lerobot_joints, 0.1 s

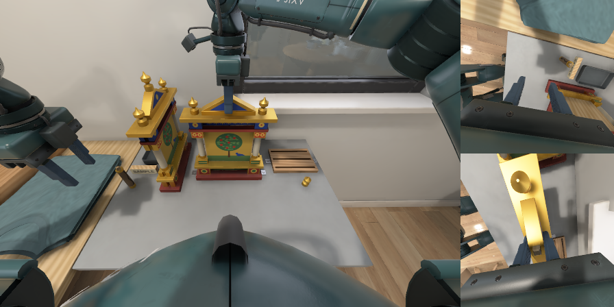R joints 115 9 -96 72 -66 95 -26, 482 4 292, 0 0 -100, 100 -1 0, 23. L joints 116 82 -96 128 -74 103 -41, 317 328 231, 0 0 -100, 100 1 0, 48. Torso joints 304. Base. Head 0 46. Camera 110 0 493, 70 0 -72, 0 -100 0
{"right_j1.pos": 114.5, "right_j2.pos": 8.6, "right_j3.pos": -96.3, "right_j4.pos": 72.3, "right_j5.pos": -66.1, "right_j6.pos": 94.8, "right_j7.pos": -26.2, "right_grip.pos": 21, "left_j1.pos": 115.7, "left_j2.pos": 81.5, "left_j3.pos": -95.6, "left_j4.pos": 128.2, "left_j5.pos": -74.3, "left_j6.pos": 103.1, "left_j7.pos": -40.9, "left_grip.pos": 44, "t1.pos": 303.8, "forward.pos": 0.0, "left.pos": 0.0, "turn_left.pos": 0.0, "pan.pos": 0.0, "tilt.pos": 45.7}

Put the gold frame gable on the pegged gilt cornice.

{"right_j1.pos": 114.5, "right_j2.pos": 8.6, "right_j3.pos": -96.2, "right_j4.pos": 72.4, "right_j5.pos": -66.1, "right_j6.pos": 94.8, "right_j7.pos": -26.2, "right_grip.pos": 32, "left_j1.pos": 115.7, "left_j2.pos": 81.5, "left_j3.pos": -95.6, "left_j4.pos": 128.2, "left_j5.pos": -74.3, "left_j6.pos": 103.1, "left_j7.pos": -40.9, "left_grip.pos": 44, "t1.pos": 303.7, "forward.pos": -0.1, "left.pos": 0.0, "turn_left.pos": 0.0, "pan.pos": -0.1, "tilt.pos": 45.7}
